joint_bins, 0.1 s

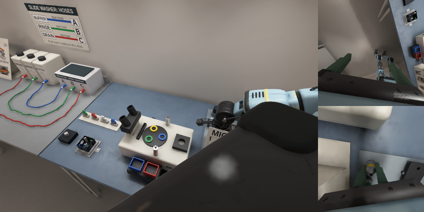R joints 67 83 -96 110 -109 55 -27, 292 -466 36, 0 1 -100, 87 -49 0, 25. L joints 113 68 -76 120 107 -109 56, 348 326 405, 0 -1 -100, 0 -100 1, 110. Torso joints 504. Base. Head -32 44. Camera 100 -43 653, 61 -38 -69, -53 -85 0

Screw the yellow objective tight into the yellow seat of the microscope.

129 130 129 130 129 130 128 1 128 128 128 128 128 128 128 255 128 128 128 128 128 128
